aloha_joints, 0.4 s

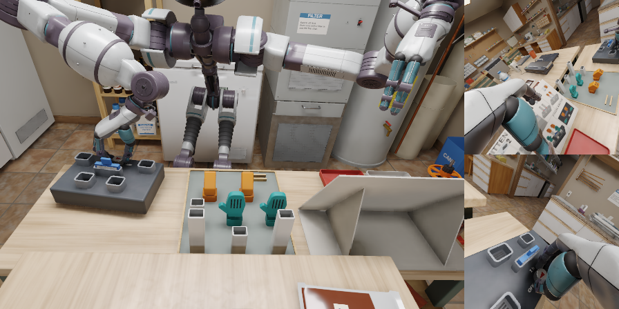R joints 151 33 -118 119 -96 102 -28, 659 -154 85, 1 -3 -100, 33 -94 3, 21, tips 21 37 153, 33 78 154, 9 79 154. L joints 96 80 -19 97 96 -95 -9, 621 573 354, 1 0 -100, -91 42 0, 119, tips 22 14 152, 30 -130 154, 6 -130 154. Torso joints 290. Base. Camera 1287 248 608, -80 -7 -59, -12 99 5
[1.681, 1.397, -0.334, 1.687, 1.677, -1.663, -0.152, 1.00, 0.022, 0.014, 0.152, 0.030, -0.130, 0.154, 0.006, -0.130, 0.154, 2.636, 0.570, -2.067, 2.081, -1.682, 1.780, -0.497, 0.17, 0.021, 0.037, 0.153, 0.033, 0.078, 0.154, 0.009, 0.079, 0.154, 0.290, 0.000, 0.000, 0.000]

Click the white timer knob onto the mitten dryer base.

[1.688, 1.386, -0.338, 1.681, 1.668, -1.670, -0.152, 1.00, 0.022, 0.014, 0.152, 0.030, -0.130, 0.154, 0.006, -0.130, 0.154, 2.604, 0.564, -2.080, 2.075, -1.710, 1.763, -0.486, 0.05, 0.025, 0.069, 0.141, 0.031, 0.062, 0.148, 0.008, 0.062, 0.147, 0.290, 0.000, 0.000, 0.000]
